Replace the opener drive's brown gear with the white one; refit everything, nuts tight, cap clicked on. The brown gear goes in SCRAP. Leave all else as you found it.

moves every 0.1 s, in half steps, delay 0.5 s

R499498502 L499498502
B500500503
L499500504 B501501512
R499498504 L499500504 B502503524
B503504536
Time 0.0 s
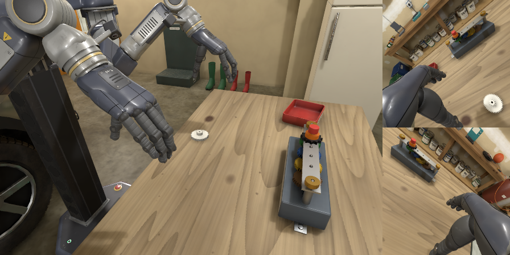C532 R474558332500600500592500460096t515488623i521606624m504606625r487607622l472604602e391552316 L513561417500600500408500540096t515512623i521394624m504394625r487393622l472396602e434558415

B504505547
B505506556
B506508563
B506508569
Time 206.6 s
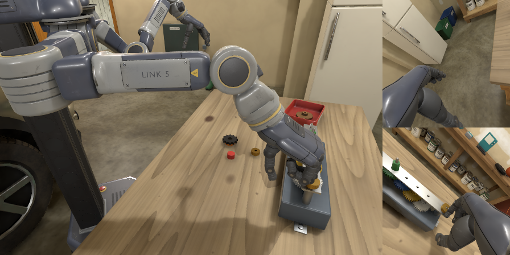C532 R542579327501600499595499469023t515518624i515568624m506543574r490540566l478539560e438528335 L503560525500600500405500469096t515512623i521394624m504394625r487393622l472396602e447558471

Ri498496499
Ri498493499
Ri499491499
Ri499490499
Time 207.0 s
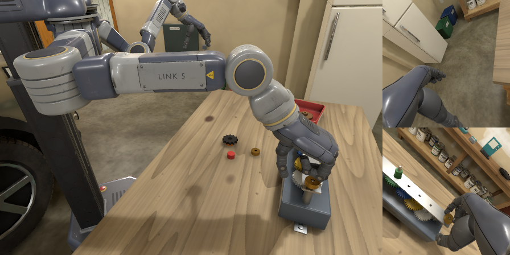C532 R548580328501600500596499474030t515518624i517581626m506543574r490540566l478539560e442530337 L504561527499600500405499468096t515512623i521394624m504394625r487393622l472396602e447558472

Ri499488499
Ri500487500
Ri501486500
Ri501485499
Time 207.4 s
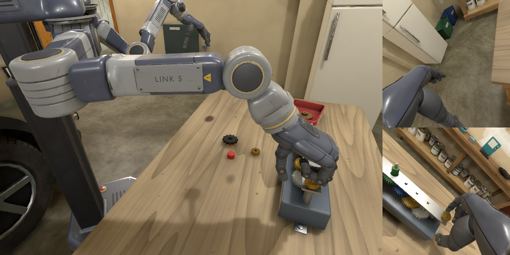C532 R547580327502600500596498474032t515517624i515585625m506543574r490540566l478539560e442530336 L503561527500600500405500468096t515512623i521394624m504394625r487393622l472396602e447558472

Ri502484499
Ri502483498
Ri502483498
Ri502482498
Ri502481498
Ri502480497
Ri502480497
R484496491i502479497
R473496476i502478497
R466498475
R462500488i502477496e478498494
R477496517i500497499e485490495
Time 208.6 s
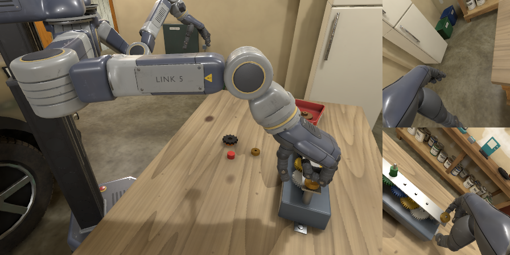C532 R547580326502600500596498473030t515517624i515581626m506543574r490540566l478539560e442530336 L504561526500600500405500468096t515512623i521394624m504394625r487393622l472396602e447558472

R492498533i499512502
R507500543i498516503
R516498543
R519498530i499509501
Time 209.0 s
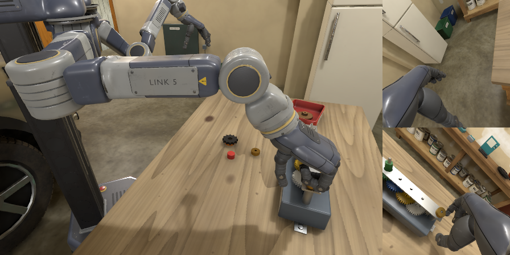C532 R544580322502600500596499473023t515517624i516567624m506543574r490540566l478539560e439531336 L504561526500600500405500468096t515512623i521394624m504394625r487393622l472396602e447558472

R522498511i499509501
R515498486i500504500
R503498469
R490498457i499500500
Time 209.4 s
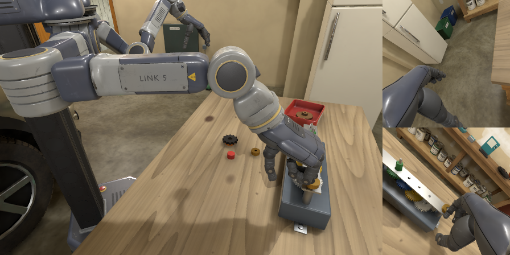C532 R542579328502600500596498473023t515518624i516568624m506543574r490540566l478539560e437529335 L503561527500600500405500468096t515512623i521394624m504394625r487393622l472396602e447558472

R479498448i498503500
R471500448i496505500e481496494
R464500456i494505500e476492495
R465500473
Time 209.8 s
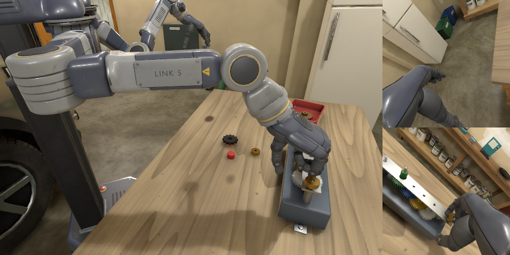C532 R546579331502600500596499473028t515518624i515577625m506543574r490540566l478539560e441529336 L503561527500600500405500468096t515512623i521394624m504394625r487393622l472396602e447558472

R473500500i492489499
R484500518i492481499
R498500527i493475499
R506500521i496471499
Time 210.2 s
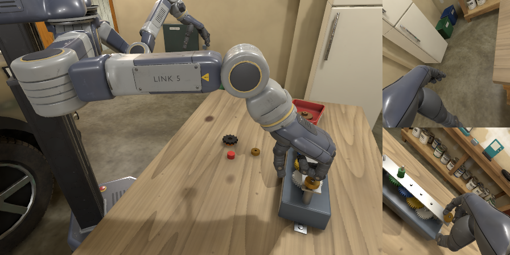C532 R546579329502600502597498477028t515517624i521578626m506543574r490540566l478539560e441531336 L503561528500600500405499468096t515512623i521394624m504394625r487393622l472396602e447558472

R510502506i500471498
R506504487500502503500i502475497
R500504466i501485497e511498502
R495500464i499494499e504496501
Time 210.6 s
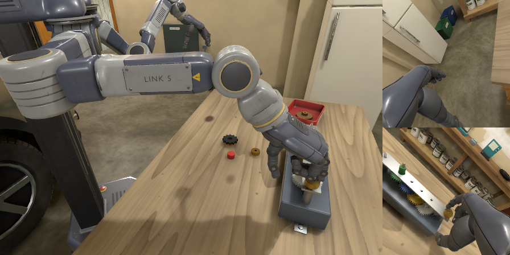C532 R544579329503600501597497475037t515517624i516595625m506543574r490540566l478539560e437530335 L504561526500600500405500469096t515512623i521394624m504394625r487393622l472396602e446558471

R491500468i498501501e500498500
R488500474i497506502e500500500
Ri497510503e500500500
Ri496513503
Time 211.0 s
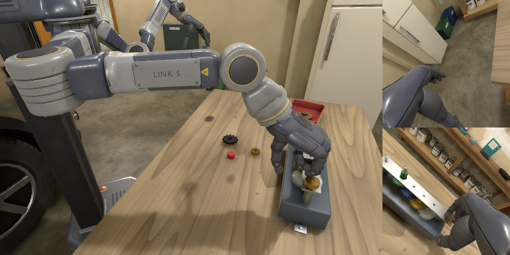C532 R546579331502600500597498474023t515517624i515567624m506543574r490540566l478539560e441530336 L503561526500600500405500469096t515512623i521394624m504394625r487393622l472396602e447558471

Ri495515502
Ri495518502
Ri494520502
Ri494522502
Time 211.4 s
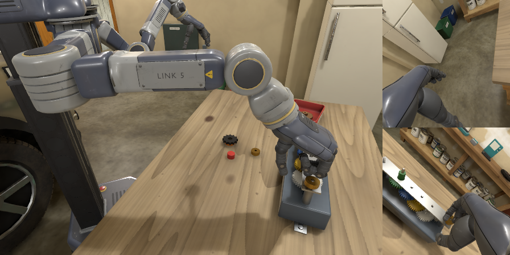C532 R548579330502600501597498476019t515518624i516560622m506543574r490540566l478539560e442530337 L503561527500600500405500468096t515512623i521394624m504394625r487393622l472396602e447558472

Ri493524501
Ri493526500
Ri492528500
Ri492530500
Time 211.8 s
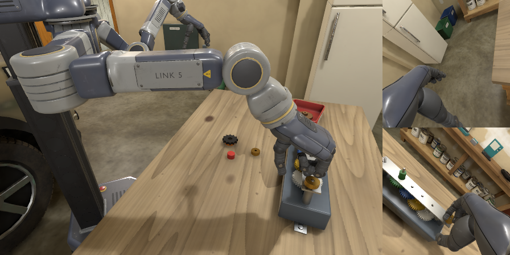C532 R547579330502600501597498476021t515518624i517563624m506543574r490540566l478539560e442530337 L503561527500600500405500468096t515512623i521394624m504394625r487393622l472396602e447558472

Ri492532499
R497502473i491533499
R490502484i491535498
R487500494i491535497
